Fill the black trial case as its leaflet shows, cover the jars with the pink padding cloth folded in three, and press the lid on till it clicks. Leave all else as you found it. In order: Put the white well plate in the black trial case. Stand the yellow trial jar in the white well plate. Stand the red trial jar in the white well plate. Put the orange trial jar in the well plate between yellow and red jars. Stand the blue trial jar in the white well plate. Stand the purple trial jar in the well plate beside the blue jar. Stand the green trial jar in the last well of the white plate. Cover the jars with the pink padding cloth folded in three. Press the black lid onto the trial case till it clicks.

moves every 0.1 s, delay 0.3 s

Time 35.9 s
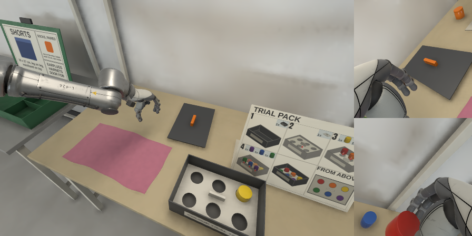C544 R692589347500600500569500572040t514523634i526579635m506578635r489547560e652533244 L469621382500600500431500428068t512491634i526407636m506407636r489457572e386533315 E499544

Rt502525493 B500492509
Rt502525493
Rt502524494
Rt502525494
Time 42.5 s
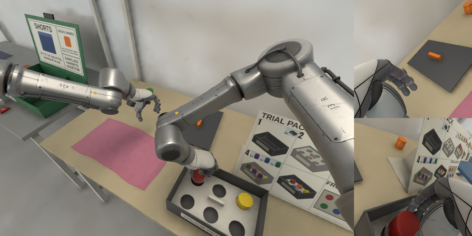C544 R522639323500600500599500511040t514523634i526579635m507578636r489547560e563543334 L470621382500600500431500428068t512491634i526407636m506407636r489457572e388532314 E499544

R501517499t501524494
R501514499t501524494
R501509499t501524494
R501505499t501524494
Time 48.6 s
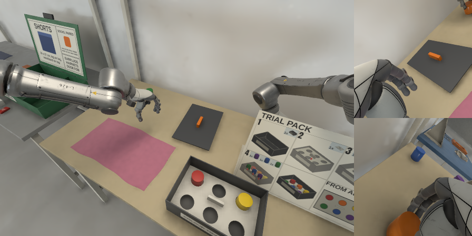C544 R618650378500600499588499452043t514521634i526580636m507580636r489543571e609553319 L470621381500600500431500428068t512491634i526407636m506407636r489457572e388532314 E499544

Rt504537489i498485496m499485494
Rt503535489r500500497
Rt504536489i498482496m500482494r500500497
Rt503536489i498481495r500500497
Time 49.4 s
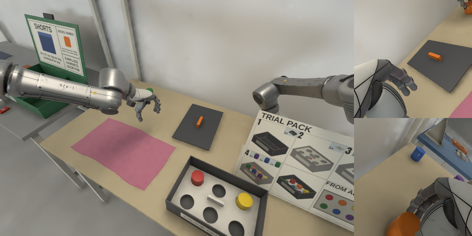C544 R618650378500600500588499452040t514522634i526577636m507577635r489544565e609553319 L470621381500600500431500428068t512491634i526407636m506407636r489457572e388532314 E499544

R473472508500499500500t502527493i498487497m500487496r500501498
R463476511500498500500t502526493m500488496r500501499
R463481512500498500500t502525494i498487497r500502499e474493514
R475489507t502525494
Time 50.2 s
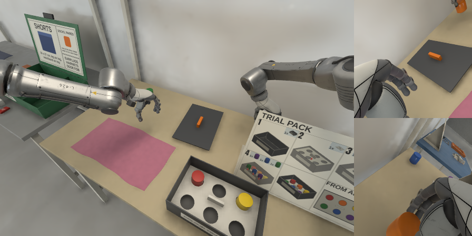C544 R602636384501600500589499454040t514521634i526578635m507577636r489547560e603544323 L470621381500600500431500428068t512491634i526407636m506407636r489457572e388532314 E499544

Rt502529492
R491497499500499500500t502529492
R475494500t502529492
R459490500500498500500t502529492
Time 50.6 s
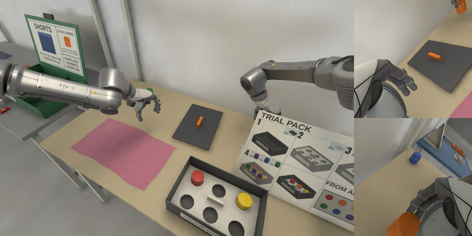C544 R602636384500600500589500454040t514521634i526578636m507577636r489547560e602545323 L470621381500600500431500428068t512491634i526407636m506407636r489457572e388532314 E499544

R449487499500498500500t502529492
R444486496500497500500t502529492
R443486493500497500500t502529492
R444486489499497500500t502529492
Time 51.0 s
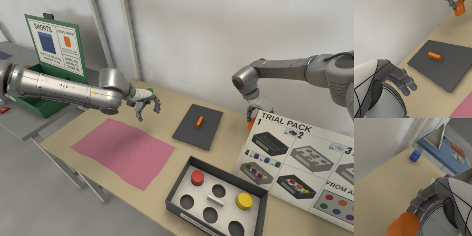C544 R588633384500600500590500456040t514521634i526578636m507577636r489547560e596543326 L470621381500600500431500428068t512491634i526407636m506407636r489457572e388532314 E499544

R446485485499497500500t502529492
R448485480500497500500t502529492
R451485474500496501500t502529492
R455486467500496501500t502529492
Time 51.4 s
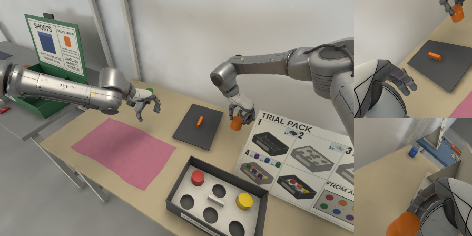C544 R566628381501600500592499460040t514521634i526578636m507577636r489547560e587539329 L470621381500600500431500428068t512491634i526407636m506407636r489457572e388532314 E499544

R460487460499497500500t502529492
R468489454499497500500t502529492
R475490449499497501500t502529492
R483493445499497501500t502529492
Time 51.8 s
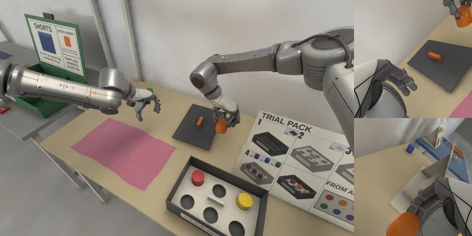C544 R547622368501600501594500465040t514521634i526578636m507577636r489547560e582535330 L470621381500600500431500428068t512491634i526407636m506407636r489457572e388532314 E499544

R489496443499497500500t502529492e504493498
R495499442499497500500t502529492e505495498
R500502441498497500500t502529492e504501499
R504508442498497500500t502529492e505506500
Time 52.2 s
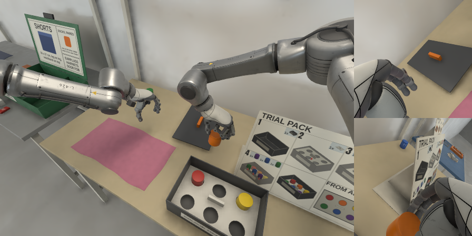C544 R538619347500600501595500470040t514521634i526578636m507577636r489547560e583531330 L470621381500600500431500428068t512491634i526407636m506407636r489457572e388532314 E499544

R507513443t502529492
R509522450499498500500t502529492
R509531460499498500500t502529492
R506535474t502529492
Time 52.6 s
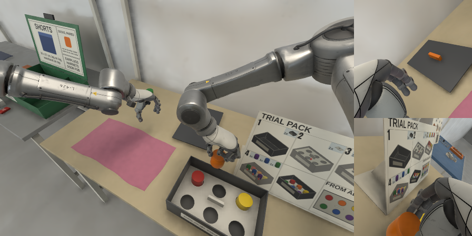C544 R539623324500600501597500474040t514521634i526578636m507577636r489547560e585533330 L470622382500600500431500428068t512491634i526407636m506407636r489457572e388533314 E499544

R503533488498499500500t502529492
R501524496t502529492
R501511499t502529492
R501502498t502529492
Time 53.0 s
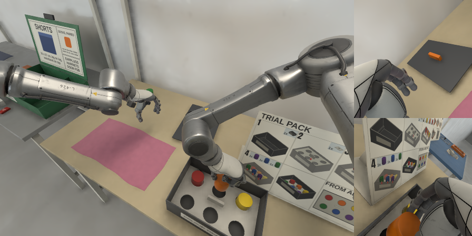C544 R541636313500600500597500476040t514521634i526578636m507577636r489547560e583543331 L470622382500600500431500428068t512491634i526407636m506407636r489457572e388533314 E499544

Rt502529492
Rt502529492
Rt502529492
Rt502529492
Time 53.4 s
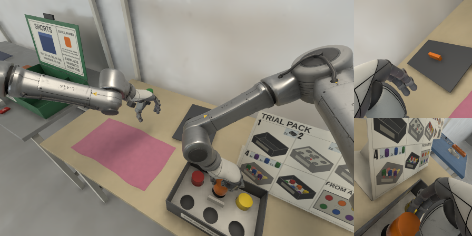C544 R541639313500600499597499477040t514521634i526578636m507577636r489547560e583545331 L470622382500600500431500428068t512491634i526407636m506407636r489457572e388533314 E499544

R501500500t502529492
R501500500t502529492
Rt502529492
Rt502529492
Rt502529492
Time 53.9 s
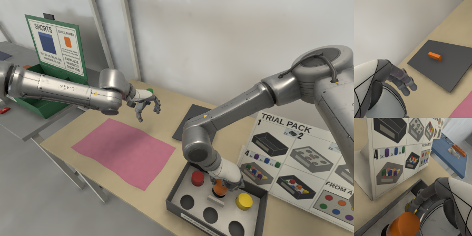C544 R541639313500600499597499477040t514521634i526578636m507577636r489547560e583545331 L470622382500600500431500428068t512491634i526407636m506407636r489457572e388533314 E499544

R500500499t502529492
R500506499501501501500t502529492
R500512498t502529492
R500517498t502529492
R500518498t502528492
R501516499501500500500t502528492
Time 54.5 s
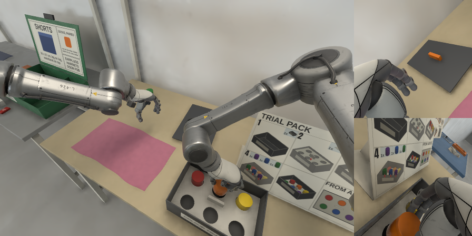C544 R541642313500600500597500476040t514521634i526578636m507577636r489547560e583547331 L470622382500600500431500428068t512491634i526407636m506407636r489457572e388533314 E499544

R501512498t502529492
R501507498t502529492
R500504499t502529492
Rt502528492
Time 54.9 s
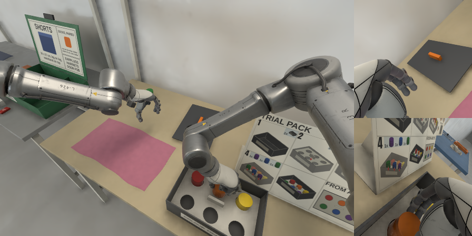C544 R541649313500600500597500476040t514522634i526578636m507577636r489547560e582552331 L470622382500600500431500428068t512491634i526407636m506407636r489457572e388533314 E499544

Rt502528493
Rt502528492
Rt502528492
Rt501521496i499489498m499490497 L499497498
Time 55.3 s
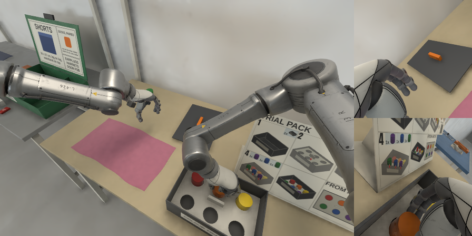C544 R541650313500600501597500476040t514522634i526578636m507577636r489547560e581553331 L470622382500600500431500428068t512491634i526407636m506407636r489457572e388533314 E499544

Rt500507499i500496499m500496499 L488489496
R501498499t500499500i500501500m501500500 L475479494
R500497499m500501500 L463470492
R500495498i499501500m500501500 L458465490
R500488499t500500499i500501500m500501500 L456463490
R501480499t500498500i500503500m500503500 L456464490
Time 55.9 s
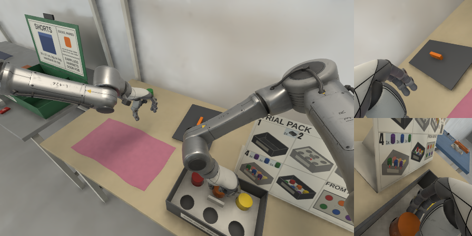C544 R541649313500600501597501476043t513519634i526579636m508578636r489547560e581553331 L463616380500600501431501428068t512491634i526407636m506407636r489457572e382526308 E499544

R501471499t499495500i500507500m500507500r500499503 L457464490
R502463499t499493500i500509499m500509499r500497506e506471498 L457463490e492488484
R505454501500499500500t499492500i500509500m500510499r500497507 L456463490e483487469
R509449502i500506500r500498507 L456463489e483492469
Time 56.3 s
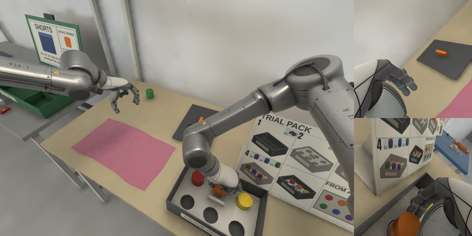C544 R541644313500600501597501476047t513518634i526582636m507581636r489547560e583548331 L445602377501600501431501428068t512491634i526407636m506407636r489457572e374514295 E499544

R517447503500498500500 L456463489
R524448505r500500503 L457462490
R532453507499498499500 L460465491
R537457508499498499500 L465469492499500501500
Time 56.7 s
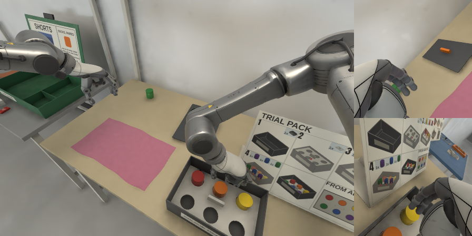C544 R543624314499600501597501477066t512510634i526592636m507592635r489543569e590531328 L427587374501600501431501428068t512491634i526407636m506407636r489457572e366509281 E499544

R542462509500498499500 L479481495
R546466511500498500500e543475462 L492491498
R549470512500498499500
R551473512500498499500
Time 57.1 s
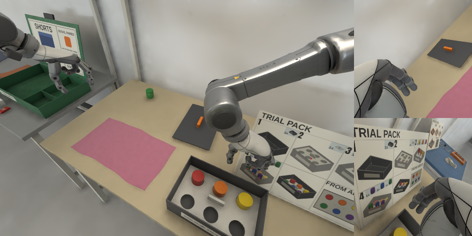C544 R556605317499600500598501480067t512509634i526592635m507593635r489543571e607517316 L411574371501600501431501428068t512491634i526407636m506407636r489457572e361510272 E499544

R552477512500498499500
R553480512501498499500
R554483512501498499500
R555485513500498499500
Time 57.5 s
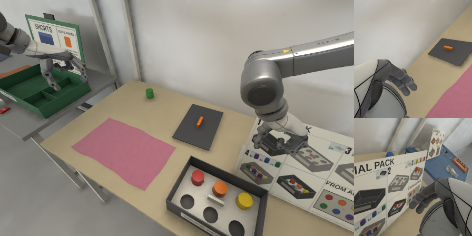C544 R576593322499600500599501483068t512509634i526592635m507593635r489543571e625511298 L410574371500600500431500428068t512491634i526407636m506407636r489457572e361510272 E499544

R556487514500498499500e523500461
R556489514501498499500e519501464
R555491513501497499500e516504468
R556493513e514506472
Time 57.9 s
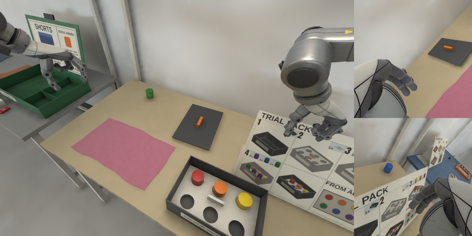C544 R597587328499600500599501486068t512509634i526592635m507593635r489543571e637511280 L410573371500600500431500428068t512491634i526407636m506407636r489457572e361510272 E499544

R556496513501498499500e511506476
R557498514501498498500
R556499514501497498500
R556501514
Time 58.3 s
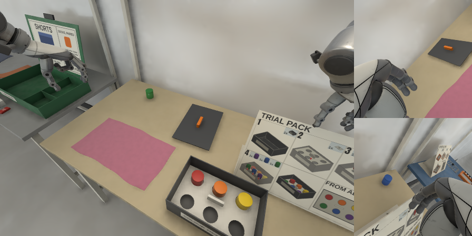C544 R619583333498600500599502489068t512509634i526592635m507593635r489543571e644513267 L410573371500600500431500428068t512491634i526407636m506407636r489457572e361510272 E499544

R557503513501498499500
R557505513501498499500
R556508513501497499500
R555510513
